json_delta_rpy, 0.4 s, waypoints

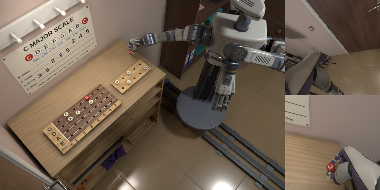R 75 -624 74, 22 -25 -94, -76 -65 -1, 12, tips 15 29 124, 15 67 125, 6 45 62, -10 41 56, -22 41 51. L 534 -104 432, 0 0 -100, -100 0 0, 96, tips 15 12 123, 21 -106 124, 4 -106 125, -13 -107 122, -28 -104 102. Base. Camera 1155 -316 1400, -50 -10 -86, -22 98 1

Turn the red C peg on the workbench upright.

{"right": {"position": {"x": 0.2, "y": 3.2, "z": -20.8}, "rotation": {"roll": -15.0, "pitch": -12.3, "yaw": -18.5}, "grip": 0.00, "thumb": {"thumb_x": 1.5, "thumb_y": 10.0, "thumb_z": -2.3}, "index": {"index_x": 1.4, "index_y": -9.9, "index_z": -2.4}, "middle": {"middle_x": 0.0, "middle_y": -0.2, "middle_z": -0.1}, "ring": {"ring_x": 0.0, "ring_y": 1.4, "ring_z": -0.7}, "little": {"little_x": 0.7, "little_y": -0.7, "little_z": 0.1}}, "left": {"position": {"x": -0.1, "y": 0.0, "z": -0.2}}, "base": {"forward": -0.1, "left": -0.1, "turn_left": 0.0}}
